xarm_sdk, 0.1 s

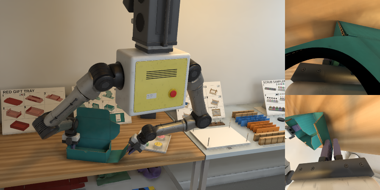R 221 -1 56, 35 54 -77, -42 -64 -64, 9. L 418 294 23, 0 0 -100, -55 -84 0, 9. Base. Camera -1192 662 985, 83 -43 -34, -44 -90 5
right.set_servo_cartesian([221.0, -1.0, 56.3, -140.2, 0.1, -33.4])
right.set_gripper_position(85)
left.set_servo_cartesian([417.9, 294.4, 22.5, -179.8, -0.1, -33.3])
left.set_gripper_position(81)
base.move(0.0, 0.0, 0.0)

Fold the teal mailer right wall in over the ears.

right.set_servo_cartesian([237.0, 22.8, 65.7, -135.2, 0.3, -33.3])
right.set_gripper_position(436)
left.set_servo_cartesian([417.5, 293.9, 21.7, -179.7, -0.1, -33.3])
left.set_gripper_position(52)
